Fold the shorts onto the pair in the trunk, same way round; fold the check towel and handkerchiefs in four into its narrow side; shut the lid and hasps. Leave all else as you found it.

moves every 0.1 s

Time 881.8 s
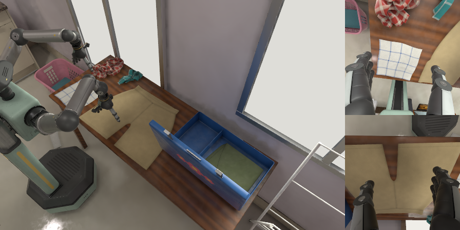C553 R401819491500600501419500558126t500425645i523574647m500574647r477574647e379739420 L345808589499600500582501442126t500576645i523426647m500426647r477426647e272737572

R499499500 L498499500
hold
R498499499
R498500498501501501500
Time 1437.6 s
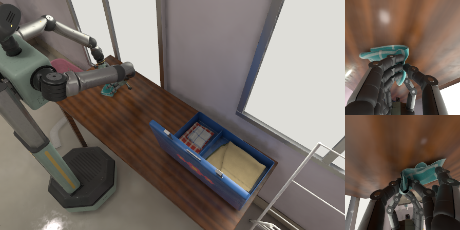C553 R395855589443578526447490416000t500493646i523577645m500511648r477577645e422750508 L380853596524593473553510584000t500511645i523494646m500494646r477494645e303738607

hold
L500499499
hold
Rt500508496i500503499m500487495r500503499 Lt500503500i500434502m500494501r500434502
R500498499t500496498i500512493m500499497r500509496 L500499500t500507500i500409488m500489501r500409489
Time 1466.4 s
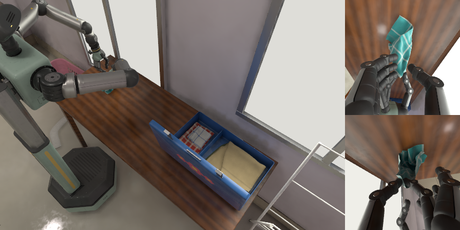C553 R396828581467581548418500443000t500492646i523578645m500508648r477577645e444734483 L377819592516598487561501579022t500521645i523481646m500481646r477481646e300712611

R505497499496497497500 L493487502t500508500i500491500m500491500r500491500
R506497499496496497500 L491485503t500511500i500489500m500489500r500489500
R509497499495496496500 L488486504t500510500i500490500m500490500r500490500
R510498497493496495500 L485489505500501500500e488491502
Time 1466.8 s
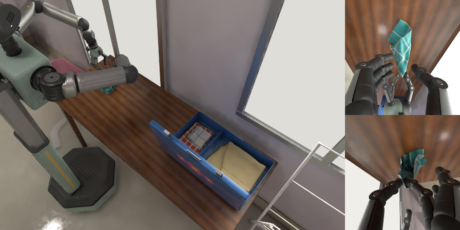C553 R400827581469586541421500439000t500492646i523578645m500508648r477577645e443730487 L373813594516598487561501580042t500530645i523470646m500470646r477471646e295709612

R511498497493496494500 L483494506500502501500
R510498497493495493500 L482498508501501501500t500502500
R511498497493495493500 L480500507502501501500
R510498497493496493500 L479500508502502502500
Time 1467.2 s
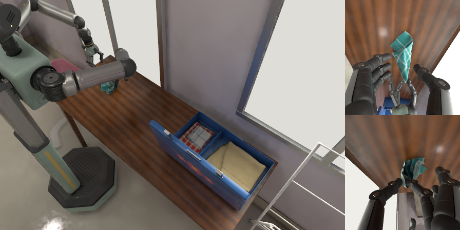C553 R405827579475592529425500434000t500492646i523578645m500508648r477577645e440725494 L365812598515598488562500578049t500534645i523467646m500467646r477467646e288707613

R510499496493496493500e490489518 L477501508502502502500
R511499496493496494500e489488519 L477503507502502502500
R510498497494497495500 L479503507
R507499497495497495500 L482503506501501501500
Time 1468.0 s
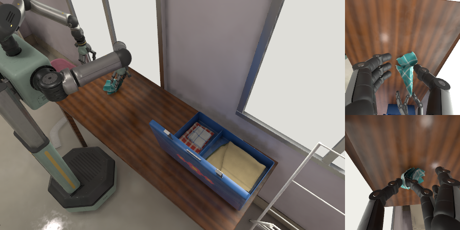C553 R411827577485598514431500428000t500492646i523578645m500508648r477577645e434719503 L351814603511599490565500576049t500534645i523467646m500467646r477467646e278707614

L500499499501500501500
L500499499
hold
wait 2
L500499498
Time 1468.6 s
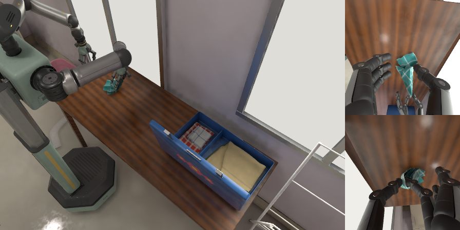C553 R411827577486598514431500428000t500492646i523578645m500508648r477577645e434719503 L351814603510599491565500576049t500534645i523467646m500467646r477467646e278706614

L501499498
hold
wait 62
Lt500501500
Lt500506502i500492502m500495502r500492502
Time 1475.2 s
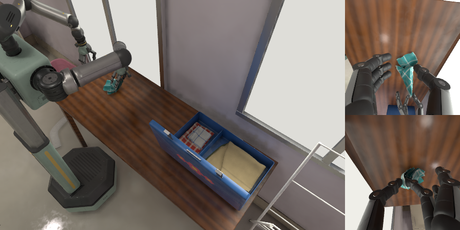C553 R411827577486598514431500428000t500492646i523578645m500508648r477577645e434719503 L351814603510599491565500576050t500534645i523467646m500467646r477467646e279706614

Lt500518504i500473502m500482504r500473502
Lt500531502i500449494m500469502r500446492
Lt500535499i500447487m500466499r500445486
Li500456482m500475496r500458483
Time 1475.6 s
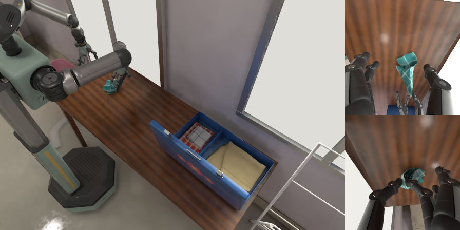C553 R411827577486598514431500428000t500492646i523578645m500508648r477577645e434719503 L351814603510599491565500576112t500564648i523416641m500435649r477413640e279706614

Lt500515497i500479488
Lt500509497i500490492r500490492
Lt500504498i500494495
Lm500499500r500497497
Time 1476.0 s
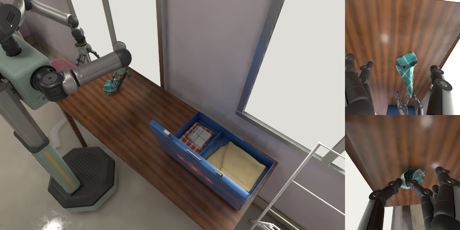C553 R411827577486598514431500428000t500492646i523578645m500508648r477577645e434719503 L351814603510599491565500576126t500574645i523399630m500427646r477400632e279706614

Li500497498r500496497
hold
Lt500501500r500497497
Lr500499499
hold
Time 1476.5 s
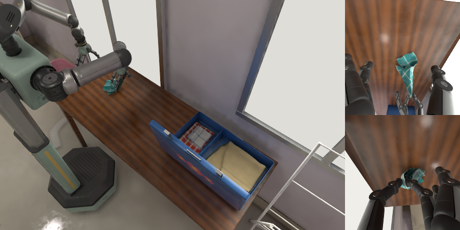C553 R411827577486598514431500428000t500492646i523578645m500508648r477577645e434719503 L351814603510599491565500576126t500576645i523397629m500426647r477397629e279706614

hold
R501496499 L500499498t500498500m500502500
R501493499 L500500497t500495500m500505500
R502490498 L501501496t500492500m500508500
R503488498 L501501496t500490500m500510500
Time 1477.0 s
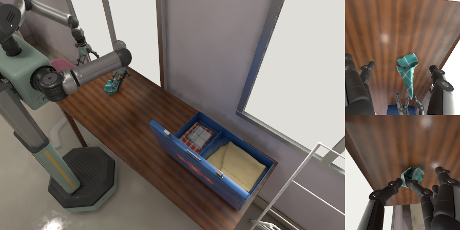C553 R412824577486598514431500427000t500492646i523578645m500508648r477577645e435717502 L352815602510599491565500576122t500571645i523397629m500431647r477397629e279707614

R505485498500499500500 L502501495t500489500m500511500
R506483498499499499500 L502502494t500491500m500511500
R507482498499499499500 L502503494t500493500m500511500
R507483497 L502504493t500494500m500511500
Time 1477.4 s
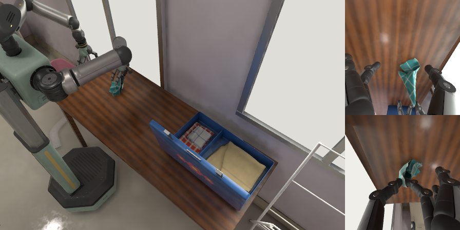C553 R414818577486598513432500427000t500492646i523578645m500508648r477577645e436713501 L353816601510599491565500576100t500561646i523397629m500443647r477397629e281708614

R508484496499499500500 L503504493t500494500m500511500
R508488495499498500500 L503503493t500493499m500511500
R508492495500499499500 L503503494t500492499m500511500
R508495493500499499500 L503504493500500499500t500492499m500512500e508500499
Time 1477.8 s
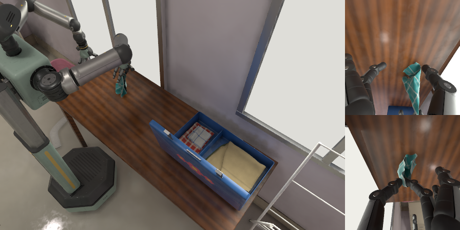C553 R418812576486598512433500425000t500492646i523578645m500508648r477577645e437709499 L354818598510599491565500576081t500554645i523397629m500456647r477397629e283709614

R509498492 L503504493t500492500m500505500e508500499
R509500492500500499500 L503503494t500491500m500505500e508503499
R509502492 L504504494t500491500m500504500e509504499
R510503492501500499500 L504504494t500491500e509504499
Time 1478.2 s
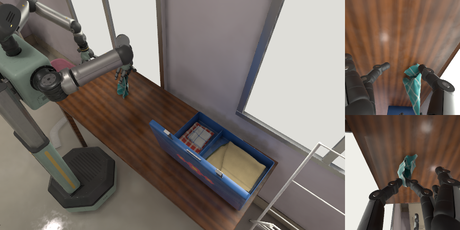C553 R422812572488599512434501425000t500492646i523578645m500508648r477577645e439709496 L356820596511599491565500576062t500544645i523397629m500465647r477397629e285709613

R510504491 L503504494t500491500e508504499
R510505490501499499500 L503503494t500495500e507505499
R511507490 L503503494t500495500
R512508490 L504503494i500501501m500505499r500501501
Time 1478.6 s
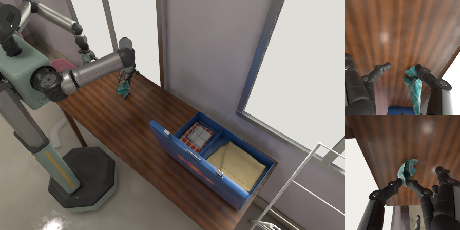C553 R427815569489599513434502425000t500492646i523578645m500508648r477577645e441710493 L357822593511599491565500576053t500537645i523397629m500467647r477397629e288711613

R513511489 L504504494t500499500i500500499m500500499r500501500
R513513489501500499500 L504504494t500499500i500500499m500499500
R512514491 L504504495i500499499
R510513491 L503503495r500499499
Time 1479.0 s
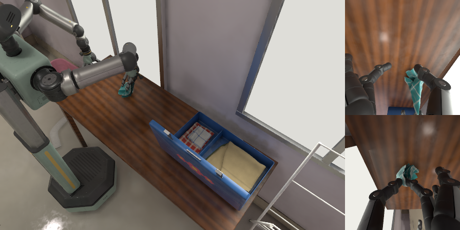C553 R433821565490598514434504425000t500492646i523578645m500508648r477577645e443713489 L360824591511599491565500576051t500536645i523398629m500467647r477399629e290712613

R508512492 L502502496r500500501
R507510494 L501501497r500499500
R505508495501500499500 L501501498
R503506496
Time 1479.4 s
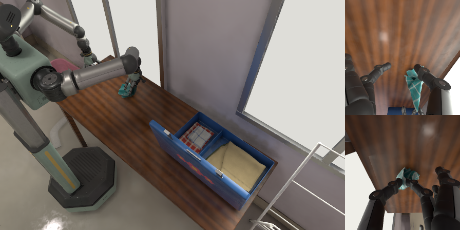C553 R437826562490598514434504425000t500492646i523578645m500508648r477577645e444716487 L361825590511599491565500576051t500535645i523397629m500467647r477397629e292713613

R501503497 L500500499
hold
hold
hold
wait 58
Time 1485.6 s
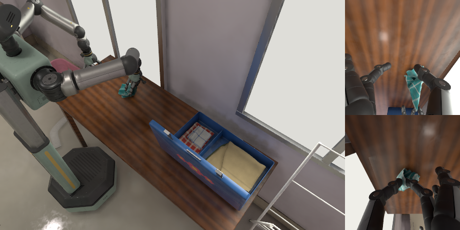C553 R437827562490598514434505425000t500492646i523578645m500508648r477577645e444716487 L361825590511599491565500576051t500535645i523397629m500467647r477399630e292713613

R500498501 L500500498t500499500m500501500
R499497502501499500500 L501501497t500495500m500504500
R499496504502499499500 L503502496t500492500m500508500
R499495505502500499500 L504502494t500489500m500511500
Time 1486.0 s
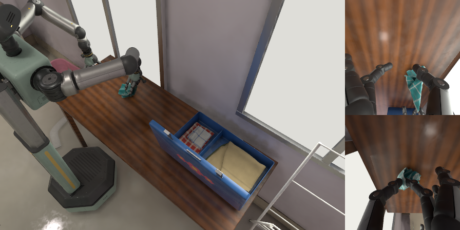C553 R437826563491598516435506424000t500492646i523578645m500508648r477577645e444716487 L362826589511599491565500576042t500531645i523397629m500472647r477399630e293714612

R499494507502500499500 L504503493t500497500m500502500
R499494508503500499500e498498504 L505504493t500494498i500502502m500507498r500500499
R498494509504500499500e498496504 L507505492499500499500t500498500i500501500m500502500r500499499
R498494510504500498500e498498504 L508505490t500495500m500505500
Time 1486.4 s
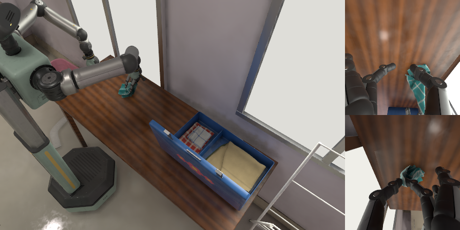C553 R437823568492598521435511425000t500492646i523578645m500508648r477577645e444714488 L365828586512599490565500576030t500525645i523399630m500478646r477400632e297715612

R499494511504499498500 L508506490t500496499i500501500m500505499r500498498
R498495511504499498500 L507506490t500499500i500499499m500501500r500497497
R499494512504500498500 L509505490500500499500
R499498511504500498500 L508506490499500499500t500496499i500499500m500506498r500498498
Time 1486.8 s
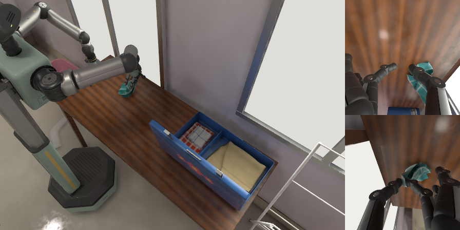C553 R437822572495597525436516425000t500492646i523578645m500508648r477577645e443714489 L368831582512599490565500576026t500523644i523398629m500480646r477401632e301718610

R499499511504500498500 L508505491t500500501m500500501r500497497
R498499510504500498500 L508505491499500499500t500498500m500503500
R499499510504499497500 L509506490t500494499i500505504m500508498r500499499
R499500510504499497500 L509505491499500498500t500499500i500501500m500498500r500496496
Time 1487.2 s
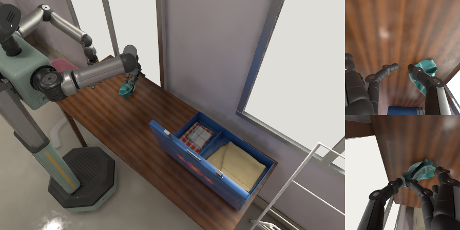C553 R437822578499595532438524426000t500492646i523578645m500508648r477577645e443715490 L373834578513598488565500576017t500520644i523400631m500486645r477402633e305721609

R499501510505500498500 L509505491499500498500t500501500i500499499r500496496
R499501510505500498500 L508505491499500498500m500494502r500496496
R500501509504500497500 L509505490499500498500
R499501510504500497500 L509505491499500498500
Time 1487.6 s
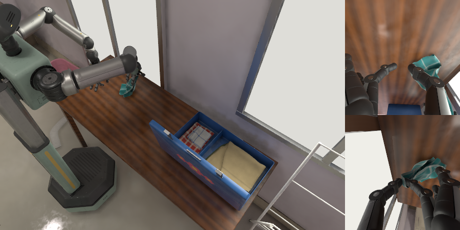C553 R437823583502593538439531427000t500492646i523578645m500508648r477577645e442717491 L378837574516598486565500576024t500521644i523397629m500480647r477402633e308724608

R498501509504500498500 L508505492499500499500r500493494
R498502508504500498500 L507504493499500499500
R499502505 L505503494499500499500r500496496
R499502504502500499500 L504502495
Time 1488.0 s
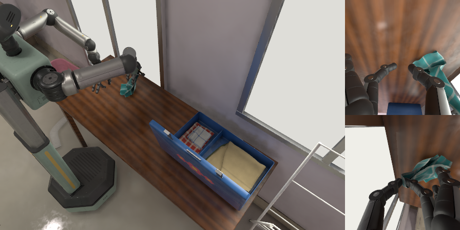C553 R437824586504591542439535429000t500492646i523578645m500508648r477577645e441719492 L381839571517597485565500576024t500522644i523397629m500480647r477398630e310727606

R500501504502500499500 L503501496500500499500
R500500502 L502501497r500496497
Lr500496496
hold
Lr500496497
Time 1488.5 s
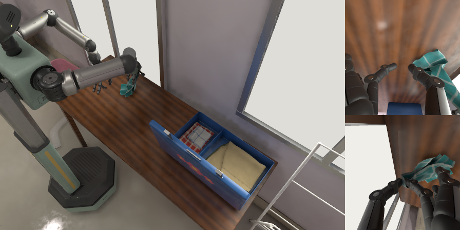C553 R437824588505590543440537429000t500492646i523578645m500508648r477577645e441720492 L382839570518597485565500576024t500522644i523397629m500480647r477400632e311728606

Lr500498498
Lr500496497
Lr500499499
L499499500
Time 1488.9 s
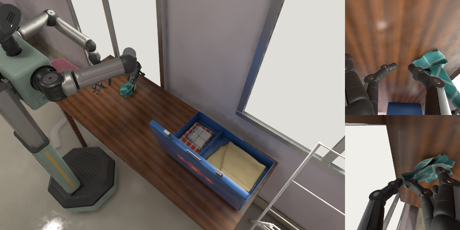C553 R437824588505590543440537429000t500492646i523578645m500508648r477577645e441720492 L382839571518597485565500576024t500522644i523397629m500480647r477397629e311728606

hold
Lr500498498
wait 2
R499499499501499499500 L500499499499500500500m500501500r500498498
R499499499501498499500 L502499498499501499500t500497499i500502501m500506498r500499499
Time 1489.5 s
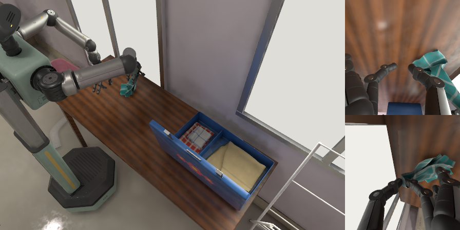C553 R437824587505590543440537429000t500492646i523578645m500508648r477577645e441720492 L382839571518597484565500576024t500522644i523397629m500480647r477399631e311728606

R500499499501497499500 L504500497499502499500t500500501i500500501m500501500r500498498
R500499500501496499500 L506500496499502499500t500499500m500503499r500498498
R500500499501495499500 L509501495499502498500t500494498i500502502m500509497r500500499
R500499499501494499500 L510501495499503498500t500499500i500499500m500500501r500498498
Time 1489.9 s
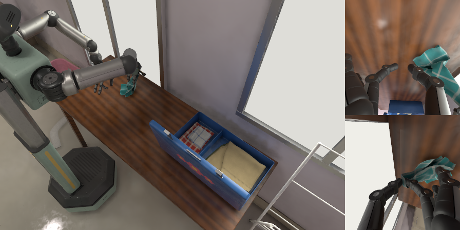C553 R438824587504589545445539426000t500492646i523578645m500508648r477577645e442720491 L385840569519596482567500574018t500520644i523398629m500485645r477401632e313729605

R500499499501493498500 L512501495498504498500m500497501r500496496
R500499499502492498500 L514502495497504498500r500496496e511502494
R500499499502492498500 L513503496498504497500
R501499499502492498500 L513502496498504497500r500496496
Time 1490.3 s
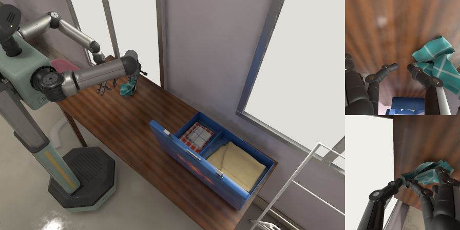C553 R438824587501588547455542421000t500492646i523578645m500508648r477577645e443719490 L391841567521595478572500570020t500520644i523397629m500482646r477402633e316730603

R501499499501492497500 L513503497498504498500r500496496
R500499499501493498500 L513504498498503498500r500496496
R500499499502492498500e501504498 L513504498498503498500
R501499498502492498500 L513503499499503499500
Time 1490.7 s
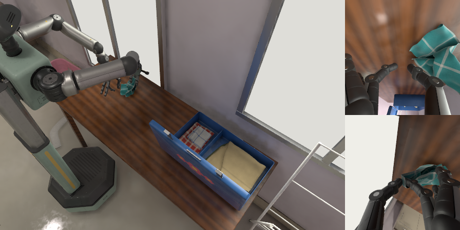C553 R439824587498587549466545417000t500492646i523578645m500508648r477577645e443719488 L398843566523594473575501566020t500520645i523397629m500482646r477402633e320732600

R501499499502492498500 L513504499499503499500r500494494
R501499499502492498500 L513505500499503499500
R500499499502492498500 L513506502499503499500
R501499499502493497500 L513506502499503499500r500496496
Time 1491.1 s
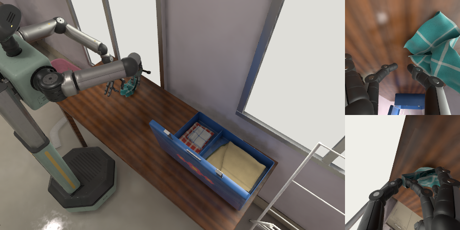C553 R439824587495586551478549415000t500492646i523578645m500508648r477577645e444719487 L404845566522593471578501562020t500520645i523397629m500482646r477401632e326735595

R501499499502493497500 L513506502498503499500
R500499499502492498500 L513505503498503498500
R501499499502493498500 L512506503499502498500
R500499499502494498500 L510506503499502499500
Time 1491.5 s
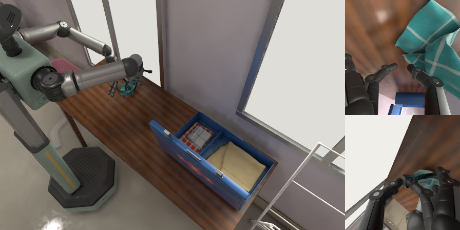C553 R440825587492585552488551415000t500492646i523578645m500508648r477577645e444719486 L410848568522592467581501559020t500520645i523397629m500482646r477401633e331738590

R499499499501495499500 L508504503r500496496
R499499499501496499500 L506503503500501499500
R499499500501497499500 L503502502500501499500
R499499500501498499500 L502501501
